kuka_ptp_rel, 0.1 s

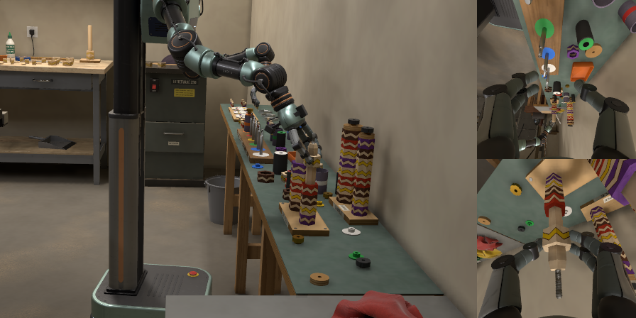R joints 24 54 46 58 -53 -106, 541 -740 204, 52 -20 -83, 37 93 1, 34, tips 0 -26 145, 12 26 146, -12 25 146. L joints -2 26 112 61 -95 -156, 415 202 195, 7 -57 -82, 99 12 0, 55, tips 0 37 145, 12 -35 146, -12 -35 146. Torso joints 854. Base. Camera 411 -2380 594, -4 97 -24, 100 5 5

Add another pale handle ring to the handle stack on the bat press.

R: PTP_REL {A1 1.94, A2 -1.36, A3 -3.99, A4 -0.07, A5 1.59, A6 -3.01}
R: GRIP(19.3)
L: PTP_REL {A1 -0.05, A2 0.06, A3 0.07, A4 0.05, A5 0.04, A6 0.03}
L: GRIP(55.4)
